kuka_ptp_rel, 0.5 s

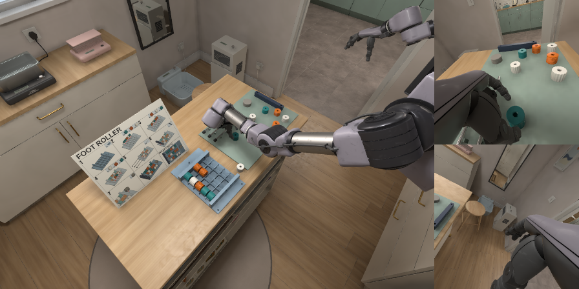R joints -30 114 127 40 -34 81, 487 -386 1201, 0 0 -100, 100 0 0, 96, tips 15 -12 123, 26 105 124, 5 106 125, -16 106 122, -40 102 103. L joints 39 8 42 46 -76 -51, 571 228 900, -30 -23 -93, -71 71 6, 33, tips 15 -14 124, 23 -79 126, 5 -44 74, -11 -40 66, -27 -38 59. Torso joints 781. Base. Camera -32 679 1837, 50 -29 -81, -50 -86 0

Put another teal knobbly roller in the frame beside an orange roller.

R: PTP_REL {A1 -0.01, A2 0.05, A3 -0.03, A4 -0.01, A5 0.04, A6 0.04}
L: PTP_REL {A1 2.47, A2 -0.27, A3 -7.16, A4 0.53, A5 3.25, A6 -3.57}
L: GRIP(30.9)
L: SET_thumb({thumb_x -0.1, thumb_y -1.9, thumb_z 0.0})
L: SET_index({index_x -0.2, index_y 2.1, index_z 0.0})
